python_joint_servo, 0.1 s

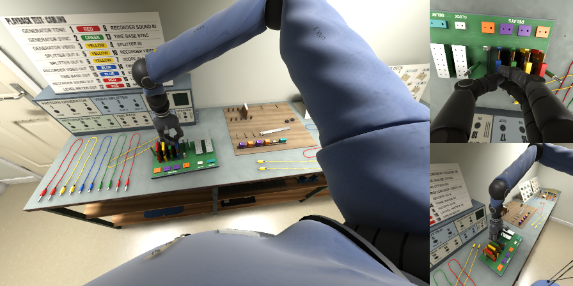R joints 106 5 -111 107 -67 9 96, 625 148 129, 0 -1 -100, -9 100 -1, 0, tips 0 -4 173, 15 2 177, -15 3 176. Torso joints 702. Base. Head -7 52. Camera 133 -11 711, 61 -7 -79, -12 -99 0
arm.servo_j([1.852, 0.084, -1.944, 1.870, -1.166, 0.163, 1.680])
arm.gripper.move(0.000)
arm.move_thumb(0.000, -0.004, 0.173)
arm.move_index(0.015, 0.002, 0.177)
arm.move_middle(-0.015, 0.003, 0.176)
torso.move(0.702)
base.move(0.000, 0.000, 0.000)
head.move(-0.122, 0.903)

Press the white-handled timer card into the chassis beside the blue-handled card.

arm.servo_j([1.857, 0.083, -1.946, 1.872, -1.163, 0.166, 1.681])
arm.move_thumb(0.000, 0.015, 0.162)
arm.move_index(0.015, -0.015, 0.167)
arm.move_middle(-0.015, -0.014, 0.168)
